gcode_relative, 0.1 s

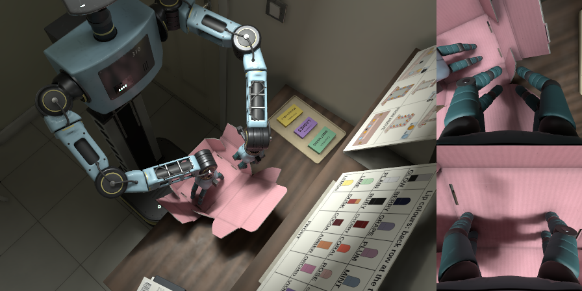R 436 -21 855, 0 0 -100, -1 100 0, 112, tips 19 -66 131, 19 66 131, -19 66 131, -19 -66 131. L 510 122 971, -15 7 -99, 36 93 1, 23, tips 19 20 131, 19 -19 131, -19 -19 131, -19 19 131. Base. Camera 804 -363 2151, -31 34 -89, 76 65 -1

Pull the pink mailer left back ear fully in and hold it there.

T1 G91 G1 X0.0 Y0.0 Z0.0 A0.0 B0.0 C0.0 S100.9
T2 G91 G1 X2.2 Y1.4 Z-10.1 A-1.1 B1.6 C-1.0 S23.0
